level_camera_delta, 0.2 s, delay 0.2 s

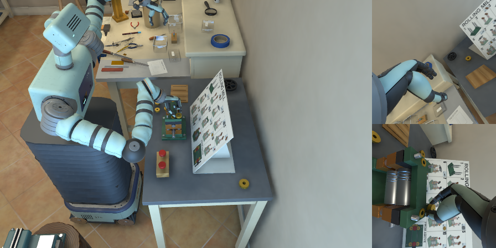R -40 950 892, 33 86 -40, 78 -1 63, 8, tips 13 25 104, 14 53 105, 5 37 53. L -138 731 1310, 0 100 0, -99 0 -14, 48, tips 13 -9 104, 17 -69 106, 4 -70 105. Base. Camera 1113, 0 75 66, 100 0 0

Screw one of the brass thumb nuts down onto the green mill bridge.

R501500497499501500492t505529486i505471485m500500500 L500500500500500500501t500500500m500500500 B500500500
